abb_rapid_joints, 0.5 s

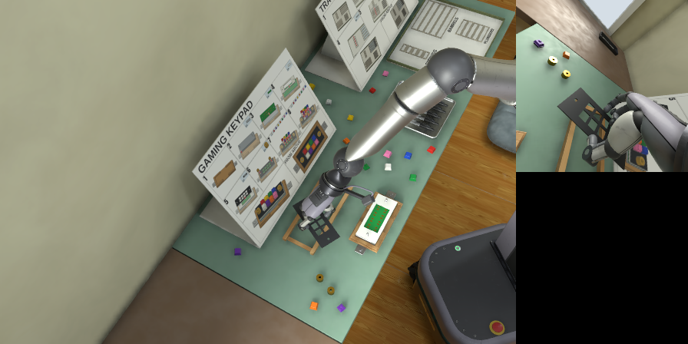R joints 129 -2 3 90 64 -8 -75, 603 -92 60, 0 0 -100, 96 29 0, 31, tips 13 10 92, 13 69 93, 5 38 54, -8 36 48. Torso joints 745. Base. Camera 776 497 1312, -5 -53 -85, -96 25 -10
MoveAbsJ [129.4,-1.7,3.3,89.7,63.8,-7.6,-75.4], vmax, fine, tool0;
g_MoveTo 30.9;
Set_thumb [13.0,10.1,91.6];
Set_index [12.5,69.5,92.9];
Set_middle [5.1,37.7,54.4];
Set_ring [-8.4,35.6,48.2];
Set_torso [745.1];
Set_base [0.0,0.0,0.0];

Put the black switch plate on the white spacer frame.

MoveAbsJ [135.5,0.5,11.7,104.1,72.0,16.3,-65.0], vmax, fine, tool0;
g_MoveTo 15.8;
Set_thumb [13.0,12.8,91.6];
Set_index [12.9,66.2,92.5];
Set_middle [5.1,37.7,54.3];
Set_ring [-8.3,35.8,48.8];
